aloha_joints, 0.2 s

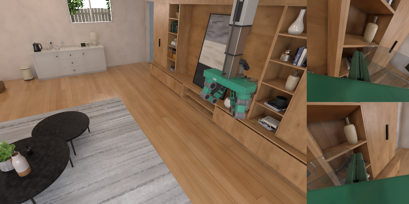R joints -53 -16 78 76 -58 -112 79, 420 -78 1170, 75 -66 4, -66 -75 1, 0. L joints -9 -19 63 103 53 -71 3, 514 42 1165, 80 -60 2, -60 -80 1, 0. Torso joints 128. Base. Camera -1600 -1218 2021, 40 76 -50, 89 -47 0
[-0.151, -0.330, 1.095, 1.795, 0.919, -1.231, 0.048, 0.00, -0.925, -0.278, 1.354, 1.321, -1.019, -1.950, 1.370, 0.00, 0.128, 0.000, 0.000, 0.000]

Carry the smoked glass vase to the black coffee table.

[-0.164, -0.328, 1.097, 1.801, 0.940, -1.233, 0.034, 0.00, -0.930, -0.274, 1.353, 1.310, -1.012, -1.915, 1.366, 0.00, 0.128, -0.030, 0.029, 0.012]
